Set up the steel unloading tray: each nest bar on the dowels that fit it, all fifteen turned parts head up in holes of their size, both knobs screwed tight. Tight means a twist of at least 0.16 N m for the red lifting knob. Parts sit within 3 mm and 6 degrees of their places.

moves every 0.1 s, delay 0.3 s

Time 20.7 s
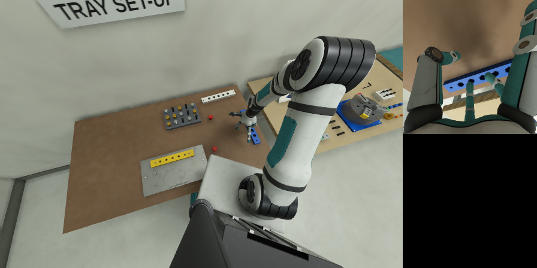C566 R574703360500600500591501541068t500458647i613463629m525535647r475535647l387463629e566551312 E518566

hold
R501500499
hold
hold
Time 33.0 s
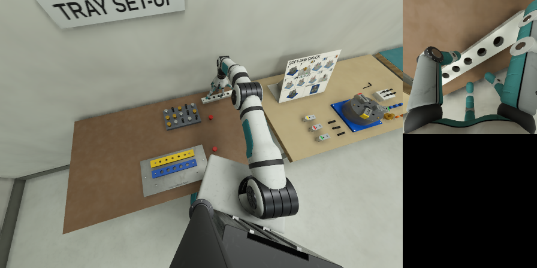C566 R536706434500600499468501595068t500458646i613463630m525534647r475535647l387464629e546606340 E518566

hold
hold
R501499497
hold
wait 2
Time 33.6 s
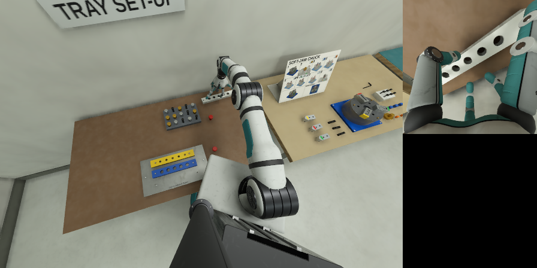C566 R536706435500600500468500595068t500458646i613463630m525534647r475535647l387464629e546606340 E518566

R501509497
R502518495
R502521495
R501517497t500501500m499498500r501498500
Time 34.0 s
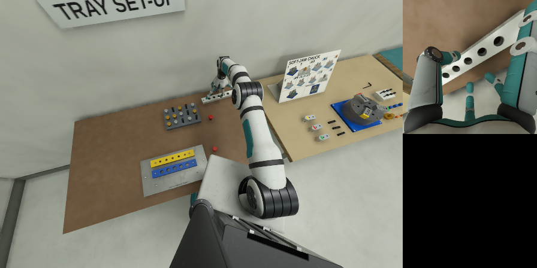C566 R536706434500600500468500595068t500458646i613463630m525534647r475535647l387464629e546605340 E518566

R501511498t500505500m497496500r503495500
Rm497496500
R501499498t500505500m497496500r503496500
R500499498t500505500m497496500r503496500
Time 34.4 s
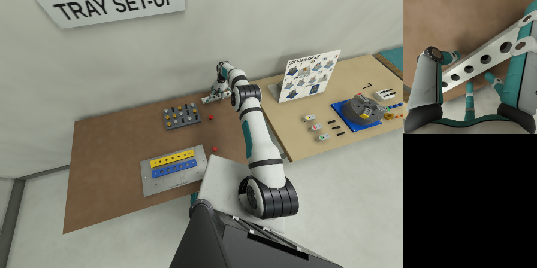C566 R536715433500600500468500595067t500459646i613463630m524534647r476534647l387464629e546611340 E518566

R500500499t500505500m497496500r503496500
Rt500505500m497496500r503496500
R501500498t500505500m497496500r503495500
Rt500505500m499498500r500499500
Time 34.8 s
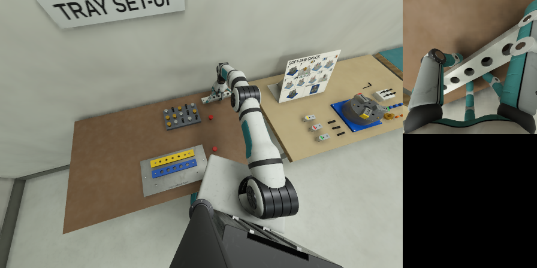C566 R536716433500600500468500595054t500466646i613463630m521529647r479528647l387464629e546612340 E518566

Rt500505498m497495498r503495498l501500501
R501499498t500514493i497501502m492488494r508488494l504501504
R501498498t500522488i494502505m487481489r513481489l506502505
R501495498t500523487i494502505m487480488r514480488l506502505
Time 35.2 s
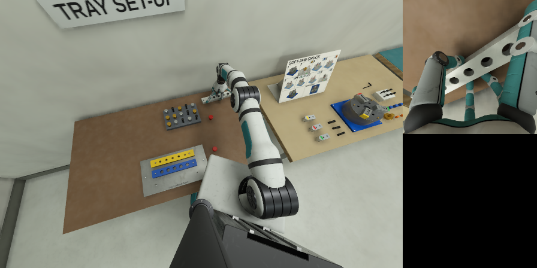C566 R536716433500600500468500595048t500470647i613463630m519527647r481527647l387464629e546612340 E518566

R500485498t500523487i494502505m488480489r513480489l506502505
R499473496t500524487i494502505m490481490r511480490l506502505
R494464486i494502504r509480491l506502504
R489459474i494502504l506502504
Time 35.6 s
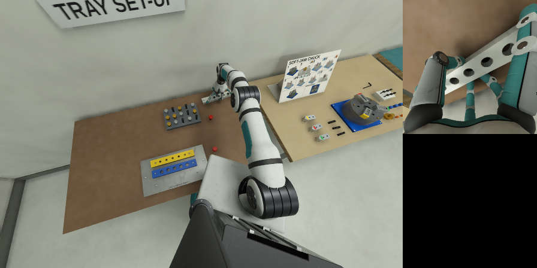C566 R536716433500600500468500595043t500471646i607465634m516525645r485525645l393465634e546609340 E518566

R485464463i494502504m491480491l507502504
R482474456i493502504r508480490l507502504
R479485452499501500500i494502504r508479490l507502504
R479490451i495502503m492480490l507502504
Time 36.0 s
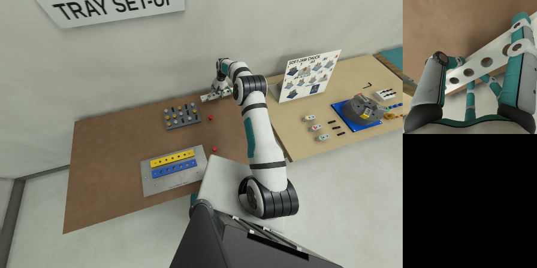C566 R533703427500600500468500595042t500471646i600468639m516525645r485525646l400468639e544593337 E518566

R479495450
R478497450
R478498450
R479497450m493479490r507478490l502502501
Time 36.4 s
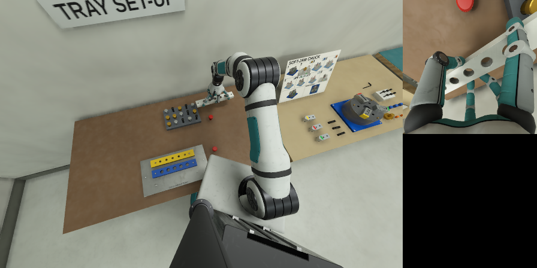C566 R524696406500600500469500595042t500471646i594469643m516525646r484525646l407469643e539568325 E518566

R479498450499501500500
R478498450
R478498450
R479498450
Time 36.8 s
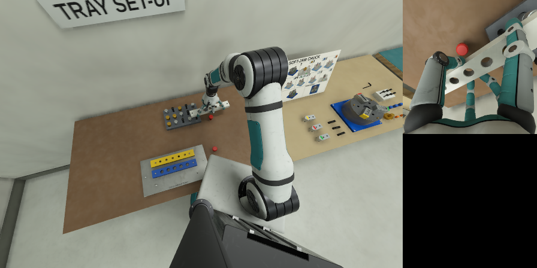C566 R514695384500600500469500595042t500471646i594469643m516525646r484525646l409469644e534557316 E518566

R479498449m494478490r506478490l502502501
R479498450
R479498450
R478498450500501501500
